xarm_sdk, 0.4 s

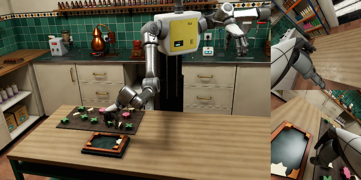R 463 -654 920, 2 0 -100, -71 -71 -1, 16, tips 15 28 134, 17 74 135, 7 47 79, -11 44 71. L 564 46 1263, 0 0 -100, -100 0 0, 104, tips 9 10 133, 25 -112 135, 6 -113 135, -11 -113 131. Base. Camera 1588 -876 1631, -87 29 -40, 34 94 -7
right.set_servo_cartesian([462.7, -654.2, 920.1, -179.3, -0.5, -45.1])
right.set_gripper_position(134)
right.move_thumb(14.8, 27.7, 134.4)
right.move_index(16.6, 73.7, 135.1)
right.move_middle(6.8, 46.8, 78.6)
right.move_ring(-10.6, 43.7, 70.6)
left.set_servo_cartesian([563.8, 45.7, 1263.2, 179.9, 0.1, -90.0])
left.set_gripper_position(850)
left.move_thumb(8.8, 9.9, 133.1)
left.move_index(24.9, -112.4, 134.9)
left.move_middle(6.5, -112.6, 135.3)
left.move_ring(-11.3, -113.2, 131.3)
base.move(0.0, 0.0, 0.0)

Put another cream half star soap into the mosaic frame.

right.set_servo_cartesian([346.2, -672.1, 920.0, -179.7, 0.0, -52.5])
right.set_gripper_position(128)
right.move_thumb(14.8, 27.3, 134.7)
right.move_index(16.5, 73.1, 134.9)
right.move_middle(6.8, 47.0, 79.5)
right.move_ring(-10.6, 43.8, 70.8)
left.set_servo_cartesian([564.7, 46.2, 1262.6, 179.9, 0.1, -90.0])
